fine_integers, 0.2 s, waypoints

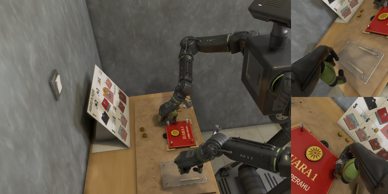R 484 -78 24, 2 0 -100, 99 16 2, 4, tips 18 33 106, 18 60 108, 7 44 67, -10 41 60, -21 40 54. L 440 294 107, 0 -1 -100, -91 42 0, 17, tips 17 -24 107, 17 -69 107, 6 -44 74, -10 -40 66, -22 -39 59. Base. Camera 550 970 992, 2 -80 -59, -99 6 -11
48360,-7821,2412,20299,23863,214,381,1794,3298,10626,1814,5977,10761,651,4381,6723,-1008,4125,5961,-2127,4008,5409,44017,29393,10730,16875,-26407,123,1709,1690,-2448,10651,1731,-6949,10744,635,-4364,7376,-1008,-3959,6558,-2176,-3892,5921,0,0,0

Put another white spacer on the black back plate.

48378,-7854,2213,20303,23864,225,133,1780,3440,10565,1853,5759,10656,649,4427,6669,-1021,4123,5960,-2088,4008,5419,44032,29395,10720,16875,-26409,117,1721,1703,-2457,10651,1729,-6952,10739,636,-4364,7386,-1013,-3980,6524,-2152,-3883,5918,1,-21,-3
